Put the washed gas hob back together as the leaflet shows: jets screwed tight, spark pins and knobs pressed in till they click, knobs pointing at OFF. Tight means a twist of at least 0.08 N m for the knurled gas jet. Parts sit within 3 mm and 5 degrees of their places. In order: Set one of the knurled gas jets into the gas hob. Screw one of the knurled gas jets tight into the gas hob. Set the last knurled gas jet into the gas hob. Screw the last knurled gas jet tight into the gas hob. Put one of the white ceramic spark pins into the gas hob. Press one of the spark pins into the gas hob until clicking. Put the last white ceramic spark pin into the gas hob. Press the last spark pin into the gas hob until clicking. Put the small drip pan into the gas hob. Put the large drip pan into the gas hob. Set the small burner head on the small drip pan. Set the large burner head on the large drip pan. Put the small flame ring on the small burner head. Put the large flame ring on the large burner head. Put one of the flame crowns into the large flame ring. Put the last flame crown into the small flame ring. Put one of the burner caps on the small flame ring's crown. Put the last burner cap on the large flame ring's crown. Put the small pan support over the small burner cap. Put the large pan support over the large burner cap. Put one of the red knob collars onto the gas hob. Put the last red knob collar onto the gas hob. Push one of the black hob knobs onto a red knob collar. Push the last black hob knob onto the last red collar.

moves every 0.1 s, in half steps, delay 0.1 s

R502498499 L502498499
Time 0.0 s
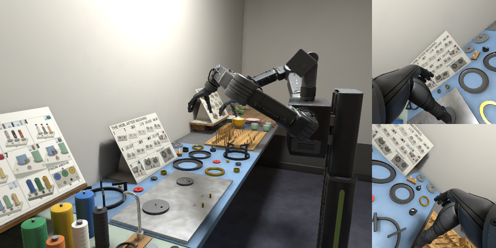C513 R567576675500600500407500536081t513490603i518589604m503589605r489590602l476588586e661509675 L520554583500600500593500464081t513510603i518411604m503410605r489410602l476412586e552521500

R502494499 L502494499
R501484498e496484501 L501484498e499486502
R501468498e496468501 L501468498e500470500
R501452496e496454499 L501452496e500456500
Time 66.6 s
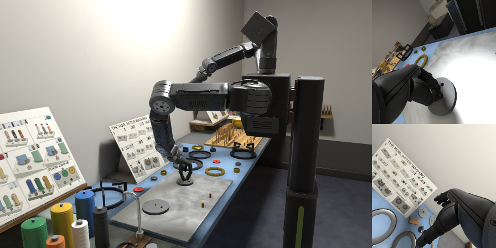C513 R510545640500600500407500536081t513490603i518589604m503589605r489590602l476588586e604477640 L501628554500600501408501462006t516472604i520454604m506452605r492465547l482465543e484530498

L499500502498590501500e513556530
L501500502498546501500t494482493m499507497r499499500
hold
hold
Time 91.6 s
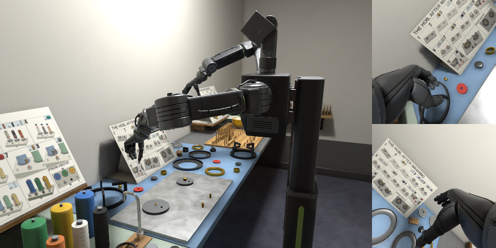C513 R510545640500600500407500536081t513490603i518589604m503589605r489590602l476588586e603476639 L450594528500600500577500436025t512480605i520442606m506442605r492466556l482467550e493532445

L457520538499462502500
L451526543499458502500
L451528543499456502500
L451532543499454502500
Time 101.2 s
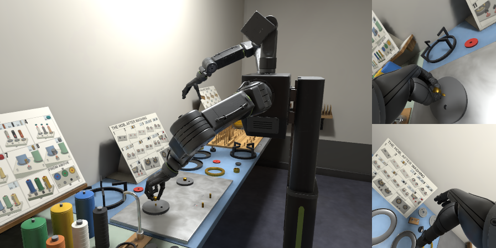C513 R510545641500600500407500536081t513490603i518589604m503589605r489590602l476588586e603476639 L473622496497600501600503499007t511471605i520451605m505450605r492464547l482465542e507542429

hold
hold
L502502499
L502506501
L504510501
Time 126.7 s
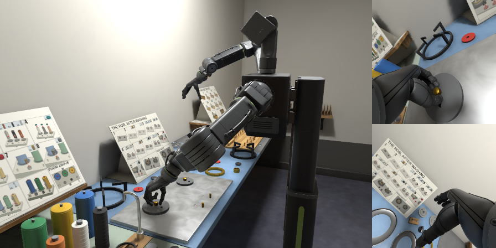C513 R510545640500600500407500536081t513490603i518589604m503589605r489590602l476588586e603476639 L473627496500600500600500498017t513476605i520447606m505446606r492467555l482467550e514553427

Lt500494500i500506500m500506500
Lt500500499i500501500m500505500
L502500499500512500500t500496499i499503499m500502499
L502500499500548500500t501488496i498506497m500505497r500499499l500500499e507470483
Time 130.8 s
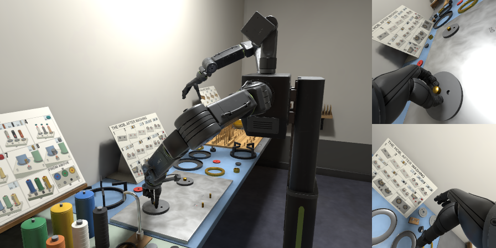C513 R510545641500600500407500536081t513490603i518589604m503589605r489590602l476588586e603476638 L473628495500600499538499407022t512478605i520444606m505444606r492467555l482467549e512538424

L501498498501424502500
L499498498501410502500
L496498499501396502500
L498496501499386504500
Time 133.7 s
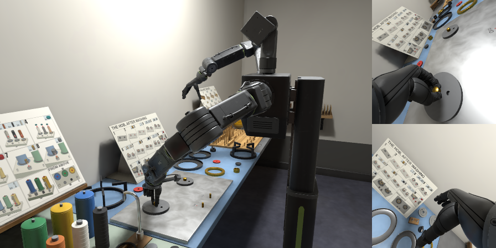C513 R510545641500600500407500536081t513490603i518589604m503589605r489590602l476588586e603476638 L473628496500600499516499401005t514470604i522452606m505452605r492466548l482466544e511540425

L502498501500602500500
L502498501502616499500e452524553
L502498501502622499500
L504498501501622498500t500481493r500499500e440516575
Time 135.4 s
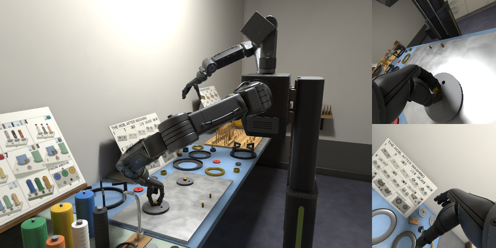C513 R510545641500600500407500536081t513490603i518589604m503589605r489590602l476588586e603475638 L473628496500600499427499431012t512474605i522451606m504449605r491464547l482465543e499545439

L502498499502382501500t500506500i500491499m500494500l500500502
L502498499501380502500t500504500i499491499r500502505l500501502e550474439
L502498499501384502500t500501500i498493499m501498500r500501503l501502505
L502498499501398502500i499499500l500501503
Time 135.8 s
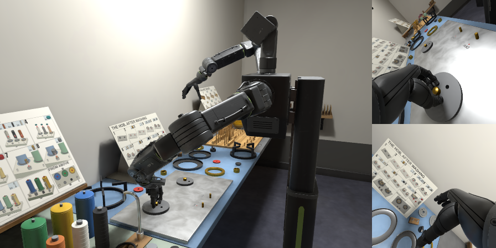C513 R510545640500600500407500536081t513490603i518589604m503589605r489590602l476588586e603476638 L473628495500600498491498400023t512479605i521441605m505444605r492466551l482467545e508541428

L502498501504416501500i499502501r500502503
L504498501504428501500r500502503l500500501
L505498503502432501500i500502500l501501502
L505498503502430501500e530522481
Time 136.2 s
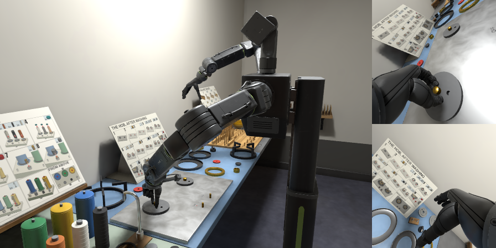C513 R510545641500600500407500536081t513490603i518589604m503589605r489590602l476588586e603476638 L473628495500600499534499406022t512478605i520443606m505444605r492467554l482467548e511538425

L501498502502426501500r500499501
L499498498501418502500l500500501
L498498499501402502500r500499501
L498498499501390504500l500499501
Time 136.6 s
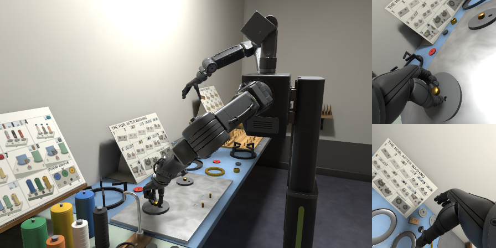C513 R510545640500600500407500536081t513490603i518589604m503589605r489590602l476588586e603475638 L474628496501600499578498437021t512478605i520444605m506444605r492467555l482468550e516544422

L498498501499382504500
L498496499499394504500
L502498501499432502500
hold
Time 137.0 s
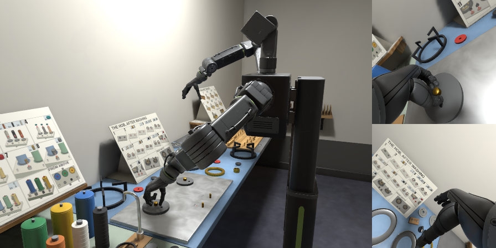C513 R510545641500600500407500536081t513490603i518589604m503589605r489590602l476588586e603475638 L473628496500600501600500495021t512478605i520444605m506444605r492466555l482467550e514552427

L502500499
Lt500494500i500504500m500505500
Li500505500
Lt500494500i500505500m500505500
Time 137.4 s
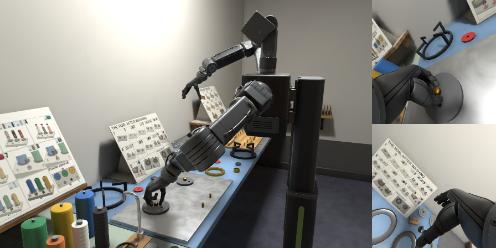C513 R510545640500600500407500536081t513490603i518589604m503589605r489590602l476588586e603475638 L473628496500600500600500498015t512474605i520447605m506447605r492466555l482467550e513553427

Lt500494500i500505500m500506500
Lt500499499i500505500m500505500
Lm500501499
Lt501490497i499503499m499503498l500500499
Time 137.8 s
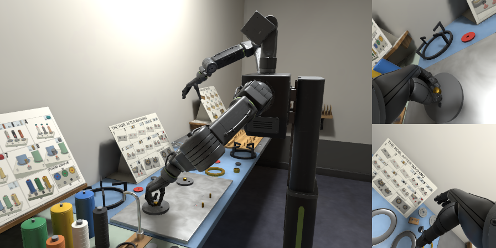C513 R510545641500600500407500536081t513490603i518589604m503589605r489590602l476588586e603475638 L473628496500600500600500498011t512474605i521450606m506451606r492466555l482467550e513553427

Lt502482494i498505497m499506496r500500498l500500498
Lt502481494i498506497m499507497l501500498
Lt503484495r500500497l501500498
L500498500500514500500l501500498
L500498500500552500500r500500498
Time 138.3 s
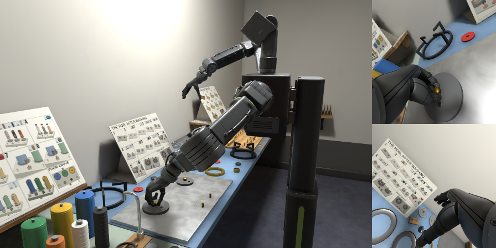C513 R510545641500600500407500536081t513490603i518589604m503589605r489590602l476588586e603475638 L474628496500600500600500497008t512471604i520450605m505451605r492466553l482467548e514553427

L500498500500590500500t503484494i499508497r500500498l500500498
L502500499500614500500t502482494m500507497r500500498l500500498
L502500499500616500500t501480493i499509497m500507497r500500498
L502498501502602501500i498509497r500500498l500500498e491458494
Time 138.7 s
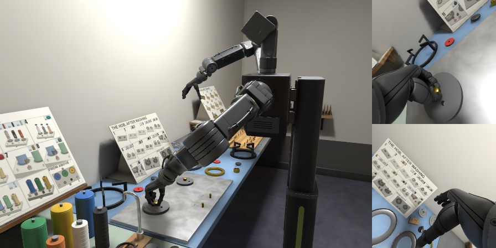C513 R510545640500600500407500536081t513490603i518589604m503589605r489590602l476588586e603475638 L474628496501600499585499447006t514470604i520451605m504452605r492466551l482467546e516545422

L501498502502586499500t500482493m500508496r500500498
L501498502502576499500r500499498l500499498e462456519
L500498500502570501500
L498498499501566502500e465474524
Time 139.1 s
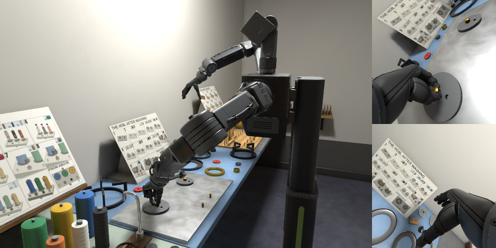C513 R510545640500600500407500536081t513490603i518589604m503589605r489590602l476588586e603475638 L474628496501600499545499411006t513470605i520451605m504452605r492466548l482466543e511538424

L500498500499564502500
L500498500500572500500t499482492i498510496r500499499l500499500
L501498502501590498500
L501498502501608498500e458524547
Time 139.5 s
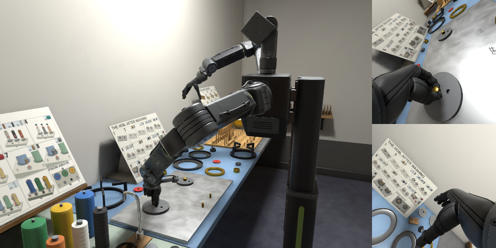C513 R510545641500600500407500536081t513490603i518589604m503589605r489590602l476588586e603476638 L473628495500600499504499400006t514469604i520450605m504452605r492465547l482465543e507539428

L503498503501618498500t497483493r499499499
L503498503501622498500
L503498503501622498500e444520578
L504498501500608500500
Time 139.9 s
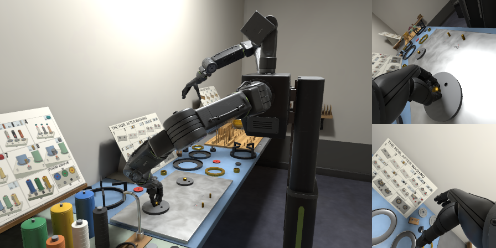C513 R510545640500600500407500536081t513490603i518589604m503589605r489590602l476588586e603475638 L473628496500600500438500422006t513470604i520451605m504452605r491464547l482465543e499543438

L504498501498568499500
L504498501498532499500
hold
L504498501498502499500
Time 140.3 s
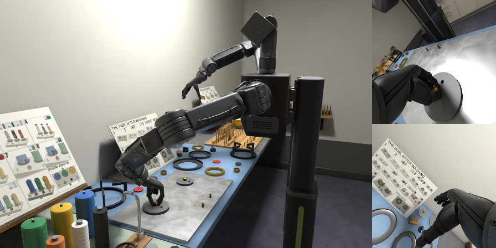C513 R510545640500600500407500536081t513490603i518589604m503589605r489590602l476588586e603475638 L473628496500600501413500451006t513470604i520451605m504452605r491464547l482465543e495543444

hold
Lt497482493
Lt498489496i499506498m500505498
Lt500498500i500501500m500501500
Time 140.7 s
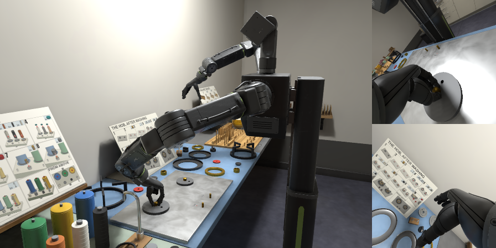C513 R510545640500600500407500536081t513490603i518589604m503589605r489590602l476588586e603475638 L473628496500600500413500452006t512470604i520451605m504452605r491464547l482465543e495544444

L504498501500496500500t500501500i500499500m500499500
L504498501500494500500t500501500i500498500m500498500
L504500499500478500500t500501500i500498500m500497500
L502500499500442500500t500501499i500497500m500497500
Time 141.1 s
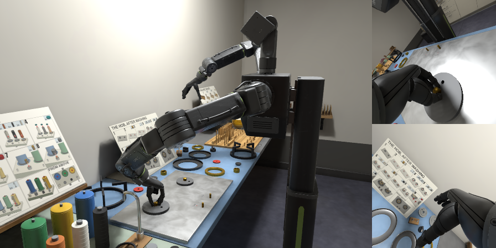C513 R510545641500600500407500536081t513490603i518589604m503589605r489590602l476588586e603475638 L473628496500600500414500449011t513473605i520449605m504450605r491464547l482465543e495544444

L502500499500408500500t500505499i500495500m500495500r500501502l500501502e536488445
L502498499500388500500t500505499m501495500r500501503l501502503
L503498497500382500500t500505500r500502506l501502505
L503498497502380501500t500502500m501498500r500500504l500500503
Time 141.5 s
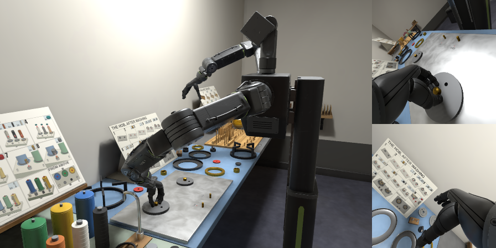C513 R510545640500600500407500536081t513490603i518589604m503589605r489590602l476588586e603476638 L473628496500600499461499408021t513478604i520444605m504445605r491466550l482467546e503541433

L502498499501388502500r500500502l500500502e539474455
L502498501501406502500t500499500r500500502l500500501
L502498501502424501500l501501502
L504498501504436501500e514492487
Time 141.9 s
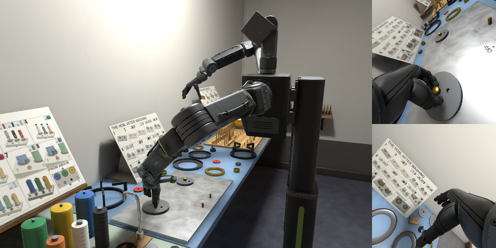C513 R510545640500600500407500536081t513490603i518589604m503589605r489590602l476588586e603476638 L473628495500600498516498401022t513478604i520444605m505444605r491466553l482467548e508537427

L505498503502440501500r500500502
L505500503502436501500l500500501e532532480
L502498501502430501500e536542481
L499498498501422502500
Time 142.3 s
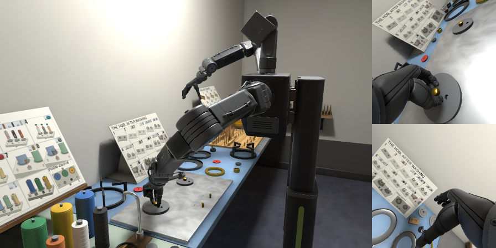C513 R510545640500600500407500536081t513490603i518589604m503589605r489590602l476588586e603475638 L474628496501600499556499417021t513478604i520444605m505444605r491466555l482467550e513540423

L497498497499406502500
L496498499499392504500
L498498499501382504500
L500498500501390504500
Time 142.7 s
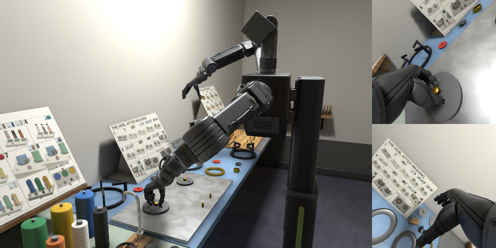C513 R510545641500600500407500536081t513490603i518589604m503589605r489590602l476588586e603475638 L474628496501600500594499465021t513478604i520444605m505444605r491466555l482467550e515547424

L500498500499424502500
hold
hold
Lt500498500i500503500m500503500
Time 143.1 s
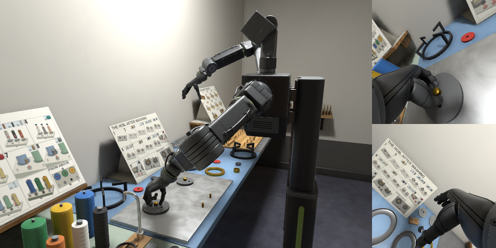C513 R510545641500600500407500536081t513490603i518589604m503589605r489590602l476588586e603475638 L473628496500600500600500498021t513478604i520444605m505444605r491466555l482467550e513552428

Lt500496500i500504500m500504500
Li500505500m500504500
Lt500496500i500505500m500504500
Lt500497500i500505500m500504500
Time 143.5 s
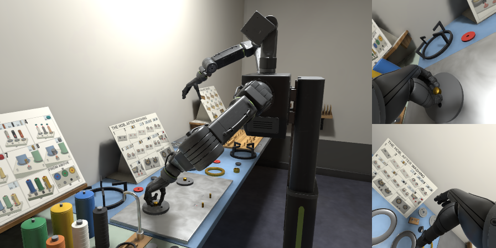C513 R510545641500600500407500536081t513490603i518589604m503589605r489590602l476588586e603475638 L473628496500600500600500498014t513475604i520448605m505448605r491466555l482467550e513553428

Lt500499500i500505500m500504500
L502498501500508500500t500502500i499500500m500504500
L502500501500544500500
L502500499500584500500t501492498i499505498m500502498l500500499
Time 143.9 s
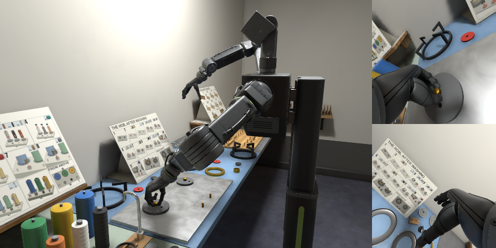C513 R510545641500600500407500536081t513490603i518589604m503589605r489590602l476588586e603475638 L473628496500600499600500494012t512475604i520450606m505451606r491466555l482467550e513552428

L505500497500612500500t501484496i499509497m500505497r500500497l501500498
L505500497500616500500t502480493i499511496m500507496
L504498499502602499500m500508496l501499498
L502500499502586499500t501484494i498511496r500500498l501500498e485464500
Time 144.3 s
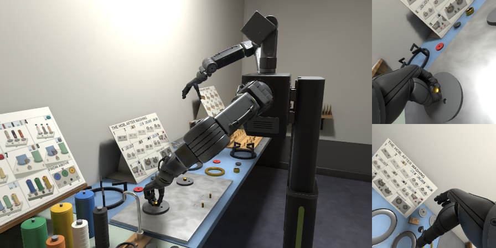C513 R510545640500600500407500536081t513490603i518589604m503589605r489590602l476588586e603475638 L473628496500600498576499436007t513471604i520451605m505452605r491466553l482467548e516545423

L502500501502576499500m500509495r500500498
L502498499502570501500r500500498l500500498
L502498499499568502500m499509496r500500498l500500498
L502498499499566502500
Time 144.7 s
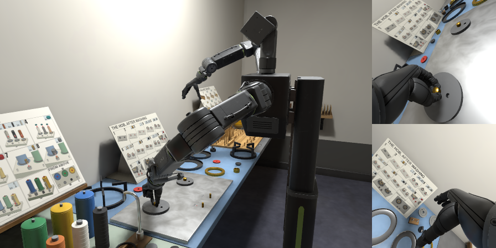C513 R510545641500600500407500536081t513490603i518589604m503589605r489590602l476588586e603475638 L473628496500600499534499406006t513471604i521452605m505452605r492466550l482467546e511539424

L502500499500572500500t502484494r500499498l500500498
L502500501501588498500
L502500501501606498500e459524545
L502500501502618499500r500499498l500499499
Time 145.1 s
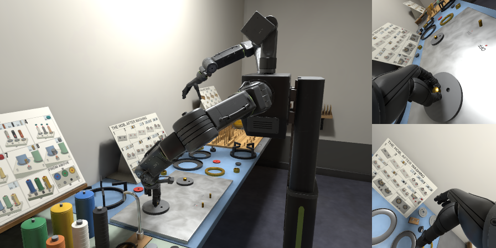C513 R510545641500600500407500536081t513490603i518589604m503589605r489590602l476588586e603475638 L473628496500600499483499401006t513471604i521452605m504453605r492465549l482467544e507542429

L502498501502622501500
L502500501500622500500e442516576
L502498501498612499500
L502498499498576499500
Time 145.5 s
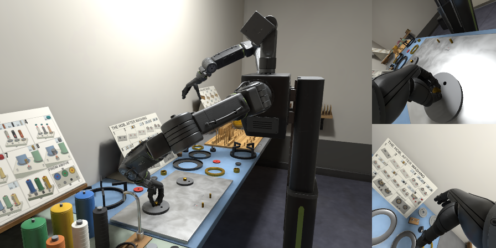C513 R510545640500600500407500536081t513490603i518589604m503589605r489590602l476588586e603475638 L473628496500600501427500432006t513471604i521453605m504453605r492465547l482466543e500545437

hold
hold
hold
hold
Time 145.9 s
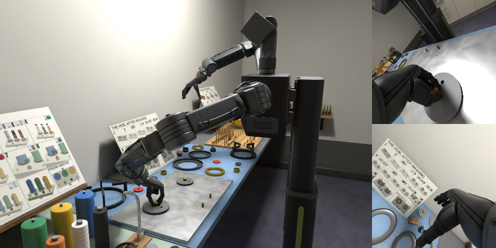C513 R510545641500600500407500536081t513490603i518589604m503589605r489590602l476588586e603475638 L473628496500600500413500452006t514471604i521453605m504453605r492465547l482466543e496545444

Lt500488496i498507498m500505498l500499500
L502498499498498501500t500496499i499502499m500501499l500499500
L502498499499494502500t500501500i500499500m500499500l500501500
L502500499500486500500t500501500i500499500m500499500l500501500
L502500499500454500500t500502500i500498500m500498500e515492475
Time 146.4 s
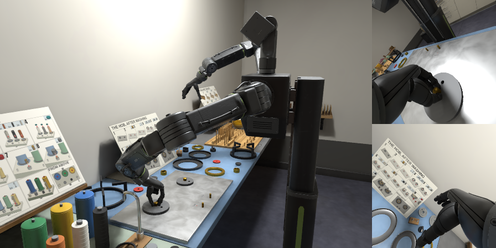C513 R510545641500600500407500536081t513490603i518589604m503589605r489590602l476588586e603475638 L473628496500600500414500448009t513473604i521451605m504452605r492464547l481466543e496545443

L502500499500418500500t500502500i500498500m500498500
L502500499499392502500t500505500i500493500m500493500r500500501l501500501
L502500499502382501500t500505500i500492500m501494500r500501503l501501504
L501500498502380501500t500505500i500491500m501495500l500500503e550474439
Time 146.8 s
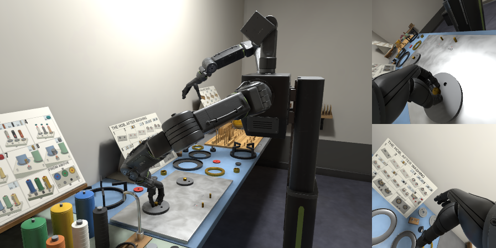C513 R510545640500600500407500536081t513490603i518589604m503589605r489590602l476588586e603475638 L474628496500600499456499410018t513477604i520447605m504446605r492465548l482467544e503543433

L501500498501382502500i499493500r500501506l500500503
L500500500501400502500i499495500r500501504l500499503
L502500501504418501500t500499500m501499501r500500504
L501500502504432501500t500498500i500498501m501499501r500500502l500500501
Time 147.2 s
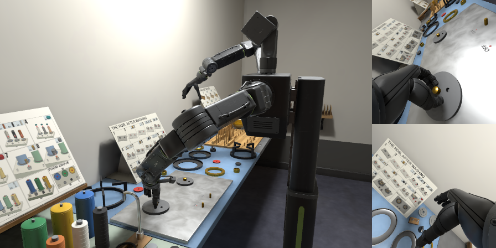C513 R510545641500600500407500536081t513490603i518589604m503589605r489590602l476588586e603475638 L473628495500600498518498402025t513480604i519441605m505444605r492466554l482466548e509538426

L506500502502436501500t500496499i500498500m501500500l501501502e521504483
L505500503502434501500t501489498i500504500m500504499r500500499l501501500
L504500501502428501500t501483495i499507498m499508497r500500497l500500498e536540481
L500500500499424502500t502483495i499508499m499508497l500500498
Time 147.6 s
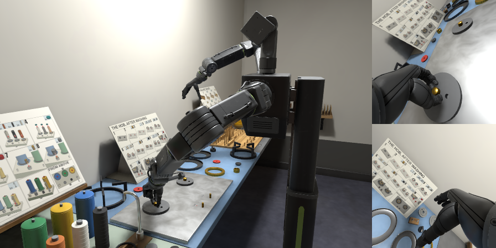C513 R510545641500600500407500536081t513490603i518589604m503589605r489590602l476588586e603475638 L474628496501600499551499414017t513473603i520442605m506446604r492466554l482467549e512539424

L499498498499410502500t501490497m499505498l501500498
L498496499499394504500t500499500i501499501m500502500r500500498l501499498
L498496501501382504500t499502501i501497501m500501501r500500498
L498498501501386504500t499503501i501497501m500499501r500500498l500500498
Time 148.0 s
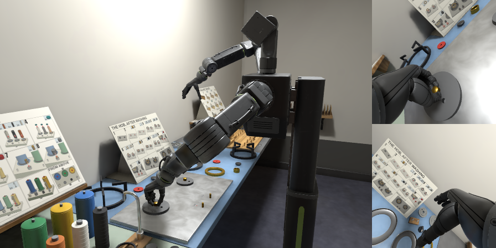C513 R510545641500600500407500536081t513490603i518589604m503589605r489590602l476588586e603475638 L474628496501600500593499464012t513471603i520446604m505448604r492466551l483466546e515548424

L498498501499420504500t500502501i500497501r500499499l500500499
Lt501500500i500499500m500501500r500499500l500500501
L502498501498488501500t501505501m500496501r500500503l500501503
Lt500502500i500502500m500502500r500501506l500501505
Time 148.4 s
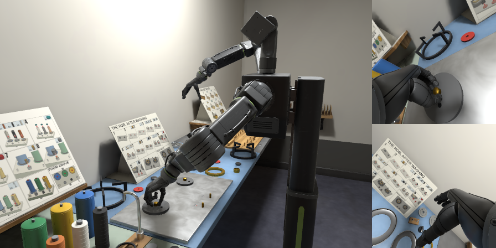C513 R510545641500600500407500536081t513490603i518589604m503589605r489590602l476588586e603475638 L473628496500600500600500498017t513475604i520444605m505447605r492466551l482466546e513553427

Lt500501500i500503500m500504500
Li500503500
Lt500501500i500504500m500505500
Lt500501500i500504500m500499500
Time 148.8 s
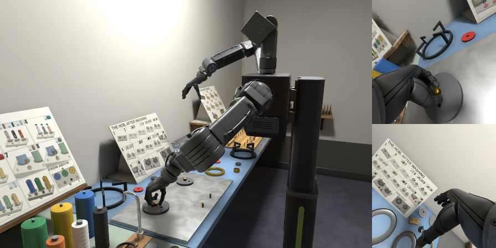C513 R510545641500600500407500536081t513490603i518589604m503589605r489590602l476588586e603475638 L473628496500600500600500498015t513476604i520446605m505450605r492467556l482467550e513554428

hold
Li500504500
Li500504500
Lt500499500i500499500m500501500
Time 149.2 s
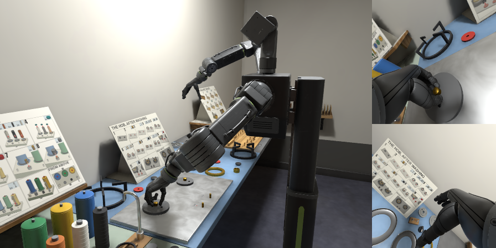C513 R510545641500600500407500536081t513490603i518589604m503589605r489590602l476588586e603475638 L473628496500600499600500498015t513477604i520451606m505449605r492467556l482467550e513554428

Lt501494499i499502499m500503499r500500499
Lt501487497i499505498m500506498r500500498l500500498
Lt502482494i499508497m500509496r500500497
Li499508497l501500498
Lt501484494i498509497m500509496r500500497l501499498
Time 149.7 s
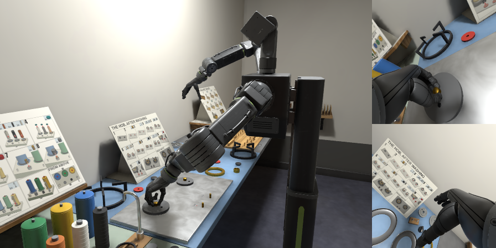C513 R510545641500600500407500536081t513490603i518589604m503589605r489590602l476588586e603475638 L473628496500600499600500498008t513472603i520451605m505451605r492466554l482467548e513554428

L501498498500506500500
L500498500500542500500r500500498l500500498
L502498501500582500500r500500498l500500498
L502500499500610500500
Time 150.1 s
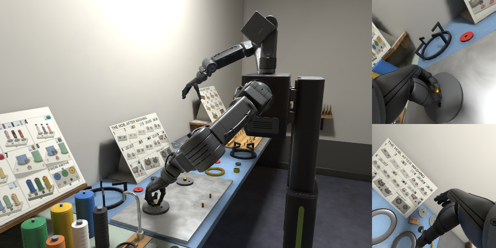C513 R510545641500600500407500536081t513490603i518589604m503589605r489590602l476588586e603475638 L473628496500600499599500484007t513472604i519452605m506452605r492467551l483467546e515550425

L503500497501616498500r499500498l500500498e506444477
Re499506504 L502500499502604499500
L502500499502588499500
L504500499502576501500r500499499l500499499
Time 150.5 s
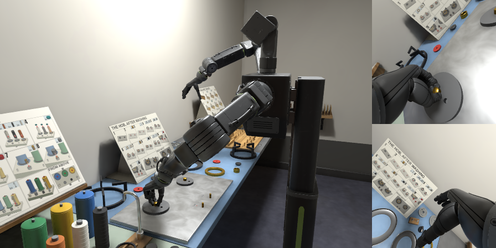C513 R510545641500600500407500536081t513490603i518589604m503589605r489590602l476588586e603476639 L473628496501600499567499426007t513472603i519452605m506452605r492467549l482467544e515542422

L502500499500570500500e471474517
L501500498499568502500
L501500498500566500500
L501500498500570500500r500499499l500499499
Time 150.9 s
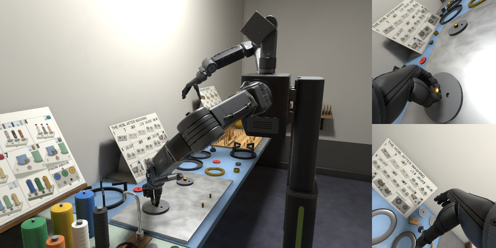C513 R510545641500600500407500536081t513490603i518589604m503589605r489590602l476588586e603476639 L473628496500600499535499406007t513471603i519452605m506451605r492466548l482466543e511539424

L502500499500586500500
L502500499500604500500
L502500499501616498500e449524557
L502500499501620498500
